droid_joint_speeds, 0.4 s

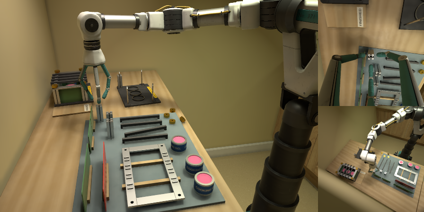R joints 78 44 -71 55 -104 93 36, 665 -367 114, 0 -1 -100, -89 46 -1, 42, tips 0 -27 199, 24 14 199, -24 14 199. Torso joints 424. Base. Camera 683 558 521, -26 -86 -44, -96 28 1

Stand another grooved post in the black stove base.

[-0.07, -0.02, -0.01, -0.04, -0.01, -0.09, -0.02, 0.76, 0.000, 0.000, 0.000, 0.000, 0.000, 0.000, 0.000, 0.000, 0.000, 0.000, 0.000, 0.000, 0.000]
